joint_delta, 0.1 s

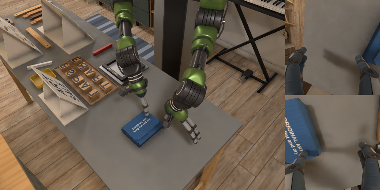R joints -37 5 78 19 -54 143, 424 60 58, -4 -11 -99, -40 -91 12, 126, tips 0 -75 145, 12 74 147, -12 73 147. L joints 12 4 80 25 -94 70, 473 291 66, 3 24 -97, -13 -96 -24, 126, tips 0 70 147, 12 -74 147, -12 -74 147. Torso joints 819. Base. Camera 970 445 845, -56 -37 -74, -51 86 -3

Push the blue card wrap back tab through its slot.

R500502497499500501500t500499500i500500500m500500500 L497529442497529490499t500504498i500499500 B500500500
